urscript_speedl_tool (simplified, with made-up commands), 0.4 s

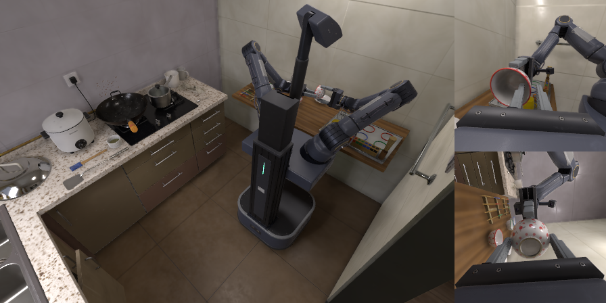R 559 844 1308, -74 0 67, 0 -100 0, 81. L 517 842 1292, 86 0 -51, -51 0 -86, 23. Base. Camera 1782, -2 72 70, 100 3 0

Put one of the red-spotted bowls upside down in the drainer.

right: speedl(in_tool([-0.003, -0.003, -0.110, 0.26, -0.06, 0.05]), a=5)
right: rq_move(83)
left: speedl(in_tool([-0.006, -0.005, -0.096, 0.00, -0.14, 0.02]), a=5)
left: rq_move(201)
set_base([0.000, 0.000, 0.000])
